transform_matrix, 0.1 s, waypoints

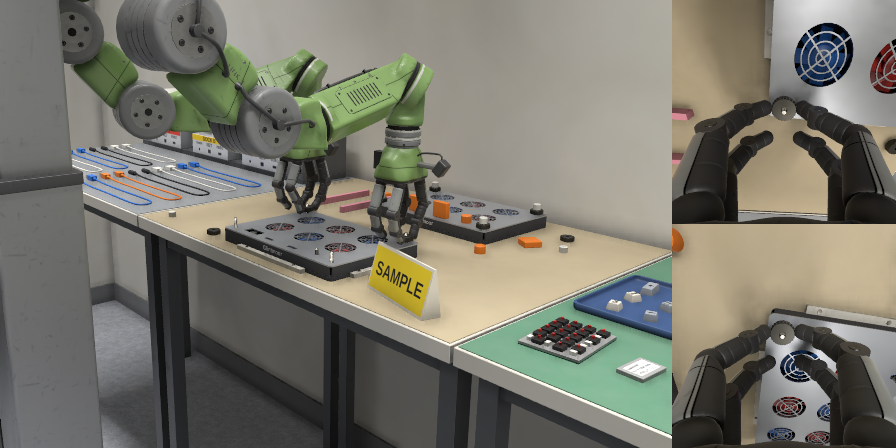R 463 -181 43, -1 2 -100, -98 -18 0, 23, tips 19 -20 147, 18 19 147, -18 19 146, -18 -17 147. L 468 88 43, -1 3 -100, -100 -7 0, 23, tips 19 19 147, 18 -20 146, -18 -19 146, -18 18 146. Base. Camera -424 -1016 382, 64 72 -26, 75 -66 1
right matrix: 0.178 -0.984 -0.005 0.463 -0.984 -0.178 0.025 -0.181 -0.025 0.001 -1.000 0.043; gripper: 0.023; thumb: 0.019 -0.020 0.147; index: 0.018 0.019 0.147; middle: -0.018 0.019 0.146; ring: -0.018 -0.017 0.147
left matrix: 0.069 -0.998 -0.006 0.468 -0.997 -0.069 0.033 0.088 -0.034 0.004 -0.999 0.043; gripper: 0.023; thumb: 0.019 0.019 0.147; index: 0.018 -0.020 0.146; middle: -0.018 -0.019 0.146; ring: -0.018 0.018 0.146
base: 0.000 0.000 0.000

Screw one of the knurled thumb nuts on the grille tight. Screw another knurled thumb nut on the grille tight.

right matrix: 0.167 -0.986 -0.004 0.463 -0.986 -0.167 0.024 -0.181 -0.024 0.000 -1.000 0.043; gripper: 0.007; thumb: 0.019 -0.013 0.145; index: 0.018 0.010 0.144; middle: -0.018 0.012 0.144; ring: -0.018 -0.009 0.144
left matrix: 0.059 -0.998 -0.005 0.468 -0.998 -0.059 0.032 0.088 -0.032 0.003 -0.999 0.043; gripper: 0.008; thumb: 0.019 0.014 0.146; index: 0.018 -0.016 0.146; middle: -0.018 -0.015 0.146; ring: -0.018 0.014 0.145
